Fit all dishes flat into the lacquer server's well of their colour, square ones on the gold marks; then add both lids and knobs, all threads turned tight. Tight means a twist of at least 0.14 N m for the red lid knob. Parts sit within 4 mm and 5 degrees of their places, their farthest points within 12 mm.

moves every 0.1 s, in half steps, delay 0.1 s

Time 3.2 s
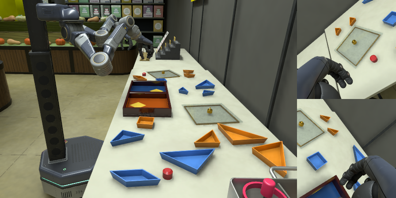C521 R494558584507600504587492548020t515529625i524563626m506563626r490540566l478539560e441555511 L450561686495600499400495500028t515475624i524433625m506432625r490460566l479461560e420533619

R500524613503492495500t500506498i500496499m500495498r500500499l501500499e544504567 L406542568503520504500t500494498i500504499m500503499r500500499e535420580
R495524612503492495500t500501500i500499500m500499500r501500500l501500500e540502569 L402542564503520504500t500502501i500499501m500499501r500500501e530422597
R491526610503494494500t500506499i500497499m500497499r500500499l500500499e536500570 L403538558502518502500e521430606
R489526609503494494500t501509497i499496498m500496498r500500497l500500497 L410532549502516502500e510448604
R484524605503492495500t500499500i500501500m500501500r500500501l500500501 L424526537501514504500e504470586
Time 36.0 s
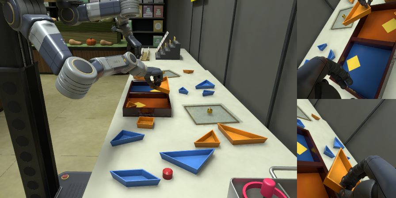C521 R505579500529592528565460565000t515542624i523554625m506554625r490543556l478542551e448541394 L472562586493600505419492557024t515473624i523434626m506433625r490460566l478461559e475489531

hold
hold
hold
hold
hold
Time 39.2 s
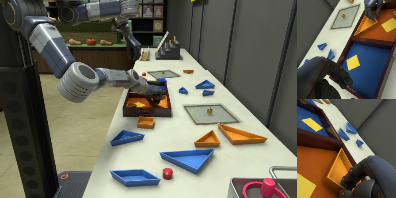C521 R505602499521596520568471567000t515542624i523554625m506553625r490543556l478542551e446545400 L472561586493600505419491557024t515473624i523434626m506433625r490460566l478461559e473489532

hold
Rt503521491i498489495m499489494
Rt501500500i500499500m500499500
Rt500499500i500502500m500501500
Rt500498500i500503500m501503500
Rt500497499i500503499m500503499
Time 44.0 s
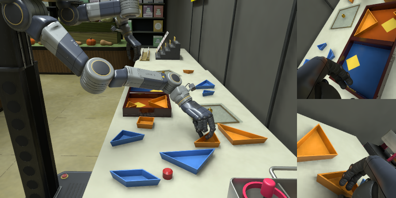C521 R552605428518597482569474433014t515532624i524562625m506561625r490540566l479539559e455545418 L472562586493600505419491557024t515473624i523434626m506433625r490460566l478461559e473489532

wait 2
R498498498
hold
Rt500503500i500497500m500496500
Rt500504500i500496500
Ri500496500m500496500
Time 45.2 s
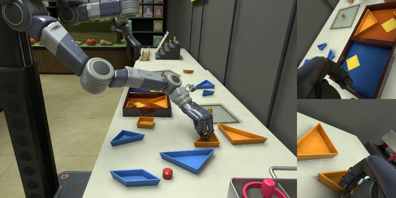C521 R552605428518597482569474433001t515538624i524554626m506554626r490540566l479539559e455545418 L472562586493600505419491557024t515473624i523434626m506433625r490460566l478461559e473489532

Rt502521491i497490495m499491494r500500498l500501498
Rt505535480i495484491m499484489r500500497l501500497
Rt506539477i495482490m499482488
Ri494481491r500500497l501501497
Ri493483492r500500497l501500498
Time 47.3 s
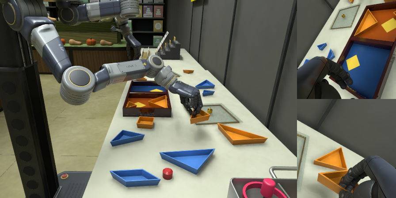C521 R540587443525597493593474474000t515540623i524552625m507552625r490542556l478542551e443548400 L472561586493600505419491557024t515473624i523434626m506433625r490460566l478461559e473489532

R452500559502438500500e474490461
R451500557500438500500e486478460
R453498557500440500500e500464460
R454498559502440500500e517446461
R454500561502438500500
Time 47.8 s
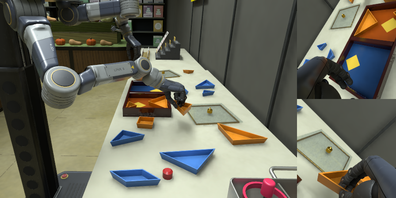C521 R527587460525596508591474531000t515540623i524552625m507552625r490542556l478542551e437545389 L472562585493600505419491557024t515473624i523434626m506433625r490460566l478461559e473489532

R455500557500440500500
R464498545500452502500
R472498534502464502500
R476498530502468500500
R478498529500470500500e539444517
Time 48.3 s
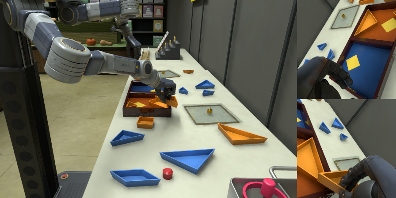C521 R516587475518596520566473570000t515540623i524552625m507552625r490542556l478542551e448523383 L472562585493600505419491557024t515473624i523434626m506433625r490460566l478461559e473489532

R478498531498468500500e512504514
R471498538500464500500e490558516
R467498541502462500500e485572520
R462498546502454500500e497560533
R457498554500444500500e513546547
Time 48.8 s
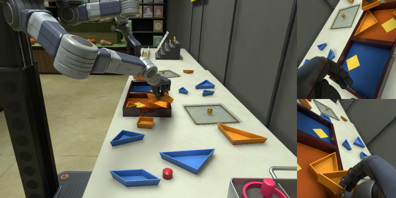C521 R509587484511596524540473588000t515540623i524552625m507552625r490542556l478542551e451526387 L472561585493600505419491557024t515473624i523434626m506433625r490460566l478461559e473489532

R454498561500440500500e526530557
R454498561502438500500e535516566
R454498561502438498500
R454498561500440498500
R454500561500440500500
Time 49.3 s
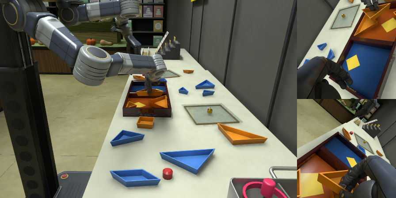C521 R497587501496596527486472595000t515540623i524552625m507552625r490542556l478542551e458533403 L472562586493600505419491557024t515473624i523434626m506433625r490460566l478461559e473489532

R454500561500440500500e538484602
R457500556500446500500e530480601
R464502547500454500500e520484596
R474510532500468500500
R484516516500482498500
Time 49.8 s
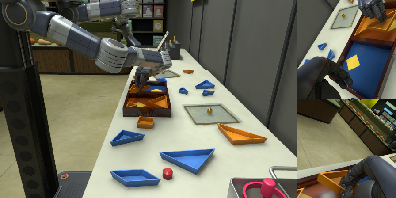C521 R485587517482596522440472575000t515540623i524552625m507552625r490542556l478542551e467530430 L472562586493600505419491557024t515473624i523434626m506433625r490460566l478461559e473489532

R491512505500492500500
hold
R498500498
Rt506536479m498481488r500501500
hold
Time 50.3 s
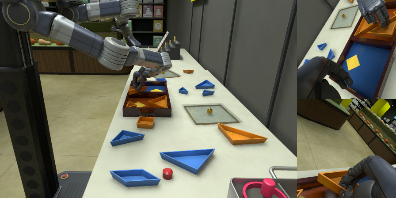C521 R483590519481596520433472569000t515540623i524552625m507552625r490542556l478542551e467530436 L472562586493600505419491557024t515473624i523434626m506433625r490460566l478461559e473489532

R499510496502500500500
R499524494504500499500
R497532494504500499500
R497534494
R497530496502500500500
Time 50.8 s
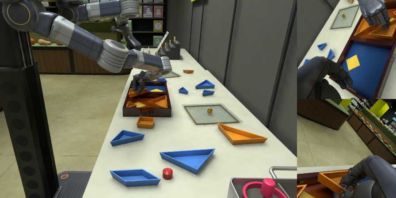C521 R483595519481596522433471569000t515540623i524552625m506552625r490543556l478542551e465532437 L472562586493600505419491557024t515473624i523434626m506433625r490460566l478461559e473489532

R498526498
R498520498
R498514498
R498508498
R498504498
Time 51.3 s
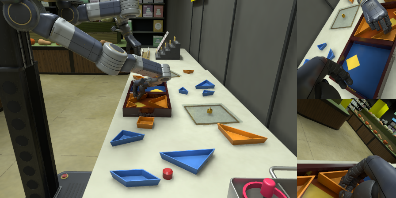C521 R483602519481595523434470569000t515540623i524552625m506552625r490543556l478542551e464535440 L472562586493600505419491557024t515473624i523434626m506433625r490460566l478461559e473489532

hold
hold
hold
hold
Rt504523489i497488494m499488493 L502506512500490498500t500495500i500505500m500505500
Rt501504499i499498499m500498499 L506516527497480496500
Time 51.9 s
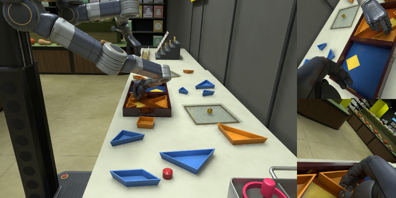C521 R483602519481595523433470569000t515540623i524552625m506552625r490543556l478542551e464535441 L472562586493600505418491557024t515473624i523434626m506433625r490460566l478461559e473489532

Rt500499500i500501500m501501500 L510526545497470494500t500498500i500502499m500502500
Rt500498500i500503500m501503500 L514532559497462494500t500493498i500505498m500503499r500500499
Rt500497500i500504500m501504500 L518540570497452492500t500499500i500501500m500501500e500512555
Rt500495500i500507500m500507500r500499501l500499501 L521546580499446490500e498514555
Rt500494500m501506500r500498504l500500503 L522548584501442490500e496520547
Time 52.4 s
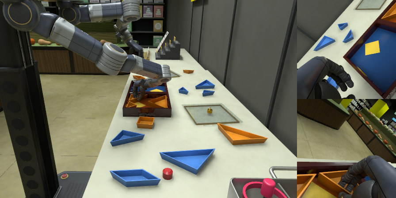C521 R483602519481596523433470569004t515537624i524556625m506556625r490543556l478542551e464535441 L477571602498600500403498524012t515466624i523440625m506438625r490460566l478461559e474492544

R497496496t500497500l500499504 L522548584501442490500e496522541
R497478496i499502500r500499507l501498506 L524548582503442490500r500500501e495522533
R497458492500502500500 L521548580505442489500e496524527
R496446470498510498500r500500504l500499502e510484430 L518544570505450491500e495528521
R492440445496520499500r500500502l500500502e501484393 L516542558505458493500e494528517
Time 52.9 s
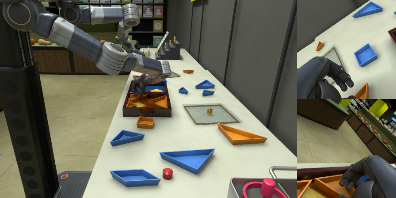C521 R483596518481596522435471570014t515533624i523561625m506561625r490541564l479540558e465534437 L484585625507600501405507470014t515468624i523439626m506438625r490460566l478461559e472498556

R488446415495530497500r500500502e483490365 L511538539505470495500
R487456393493538495500e461492350 L505536520504484497500
R484464383494544497500e443490352 L501524508502492498500
R483470381492546497500l501499501e429484365
R485472379490546497500e418478378
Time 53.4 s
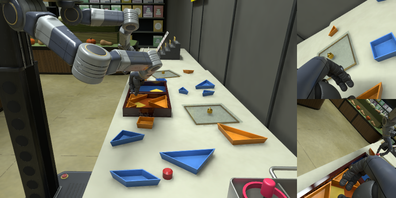C521 R481584491493598521462478590014t515533624i523561625m506561625r490541566l478540559e457531399 L487595633509599504413510451014t515468624i523439626m506438625r490460566l478461559e471505559

R485472377490544499500e410470391
R487472377490544499500e404462404
R487472379490546499500e398460419
R487472379490546501500e394460434
R487474379490546503500e394460448
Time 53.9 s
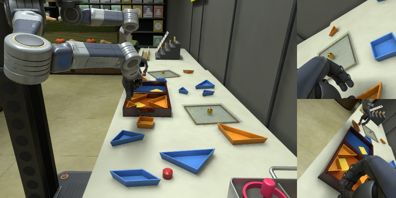C521 R477577457502599512505488599014t515533624i523561625m506561625r490541566l479539560e430522370 L487595633509599505413510452014t515468624i523439626m506438625r490460566l478461559e471505559

R489474380488546504500e397458460
R489474380488546504500e399458472
R489472380490544503500e405456483
R489474380491544505500e416456492
R489474380491546507500e425458498
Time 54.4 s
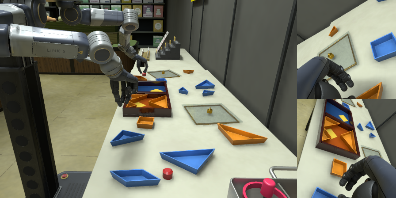C521 R475569423502600502547497588014t515533624i523561625m506561625r490541566l479539560e400510360 L487594633509599505413511452014t515468624i523439626m506438625r490460566l478461559e471505559

R491474380491546507500e434464503
R490476388493542507500e446466505
R492478402493536507500e464470505
R493482424495528505500e476472503
R495488446496520503500
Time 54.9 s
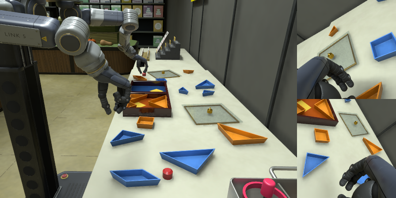C521 R472563392495600496578507563014t515533624i523561625m506561625r490541566l479539560e382501361 L487595633509599505413511452014t515468624i523439626m506438625r490460566l478461559e471505559

R496494470498512502500
R499496490
hold
R498500502
hold
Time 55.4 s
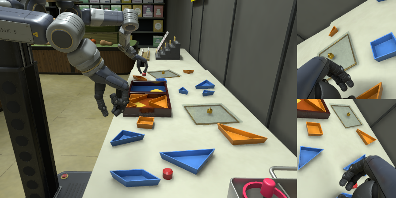C521 R472562387493600496582508557014t515533624i523561625m506561625r490541566l479539560e379498361 L487594633509599505413511452014t515468624i523439626m506438625r490460566l478461559e471505559

hold
hold
R498500502
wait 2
L498514500
L498530500
L498536502
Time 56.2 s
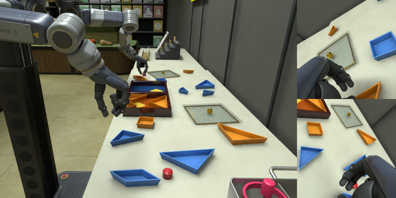C521 R472562387493600496582508557014t515533624i523561625m506561625r490541566l479539560e379498361 L487597633509599505413510452014t515468624i523439626m506438625r490460566l478461559e471506559

L498534502
L498526500e495516507
L498520498e497508505
L498514500
L498508500
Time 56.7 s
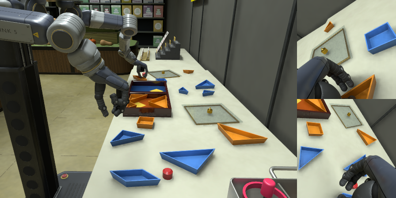C521 R472562387493600496582508557014t515533624i523561625m506561625r490541566l479539560e379498361 L487605633509599505413511452014t515468624i523439626m506438625r490460566l478461559e470512561

L498502500500502500500
hold
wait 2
Lt500495500i500505500m500504500
Li500506500m500505500
Lt500495500i500506500m500505500
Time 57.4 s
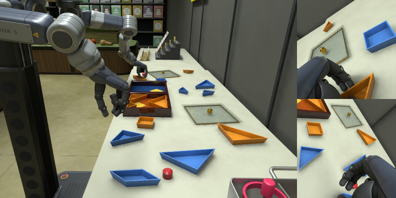C521 R472562387493600496582508557014t515533624i523561625m506561625r490541566l479539560e379498361 L487605633509599505413510452013t515467625i523440626m506439625r490460566l478461559e469513561

Lt500495500i500507500m500505500
Lt500495500m500505500
Lt500495500m500505500
Lt501491497i499507497m500503498r500500499
Lt503476489i496514494m499510494r500500497l500500498
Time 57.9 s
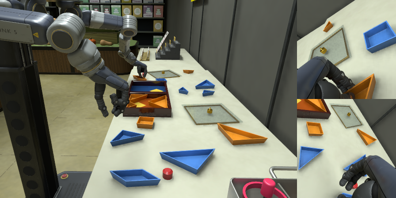C521 R472562387493600496582508557014t515533624i523561625m506561625r490541566l479539560e379498361 L487605633509599505413511452001t515462625i524446627m506446626r490460566l478461559e469513561

Lt505462478i494521489m499516489l501500497
Lt506460475i494522488m499518488r500500497
Li494523488m499519488r500500497l501499498
Lr500500497l501499498
Lt506462477r500500497l500500498
